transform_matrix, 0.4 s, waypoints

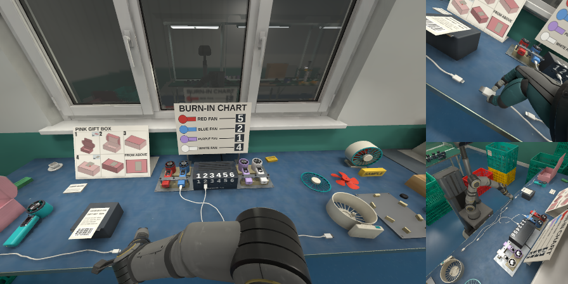R 269 408 40, 0 34 -94, 100 0 0, 5, tips 12 26 105, 14 50 105, 5 37 55. Base. Camera 29 156 617, 85 -4 -53, -4 -100 0
matrix: 0.004 1.000 0.000 0.269 0.940 -0.004 0.342 0.408 0.342 -0.001 -0.940 0.040; gripper: 0.005; thumb: 0.012 0.026 0.105; index: 0.014 0.050 0.105; middle: 0.005 0.037 0.055
base: 0.000 0.000 0.000

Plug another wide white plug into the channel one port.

matrix: 0.004 1.000 0.000 0.272 0.940 -0.004 0.341 0.402 0.341 -0.002 -0.940 0.071; gripper: 0.000; thumb: 0.016 0.036 0.101; index: 0.015 0.041 0.102; middle: 0.005 0.038 0.053
